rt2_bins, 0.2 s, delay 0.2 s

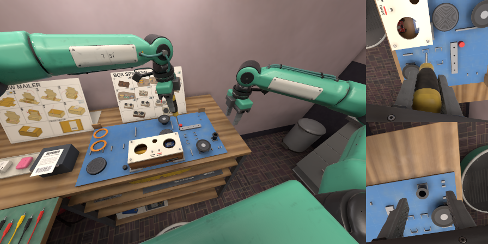R 476 -378 179, 1 1 -100, -100 8 -1, 55. L 541 -120 263, -2 -15 -99, 92 -39 5, 29. Base. Camera 133 -29 576, 68 -23 -70, -32 -95 0

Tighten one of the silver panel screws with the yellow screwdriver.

0 128 128 128 128 128 128 127 129 127 129 133 128 140 254 128 128 128
